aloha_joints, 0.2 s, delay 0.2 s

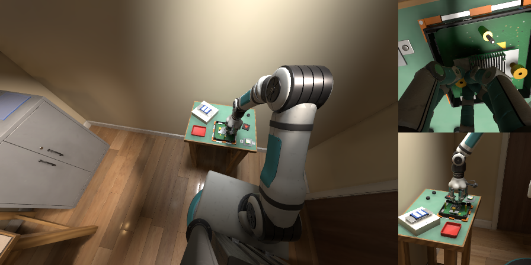R joints -17 38 109 1 32 -18, 534 151 50, -1 1 -100, 83 56 0, 9, tips 0 -13 146, 8 1 144, 6 9 145, -3 14 146, -7 -13 145. Torso joints 704. Camera 5 211 834, 48 16 -86, 31 -95 0
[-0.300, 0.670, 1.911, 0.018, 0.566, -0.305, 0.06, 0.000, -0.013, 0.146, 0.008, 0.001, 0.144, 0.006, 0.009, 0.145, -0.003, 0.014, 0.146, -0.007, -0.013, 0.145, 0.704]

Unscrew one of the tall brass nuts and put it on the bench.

[-0.297, 0.670, 1.909, 0.004, 0.561, -1.177, 0.00, -0.001, -0.002, 0.139, -0.005, 0.002, 0.136, -0.002, -0.004, 0.135, 0.002, -0.003, 0.136, 0.003, 0.005, 0.135, 0.704]
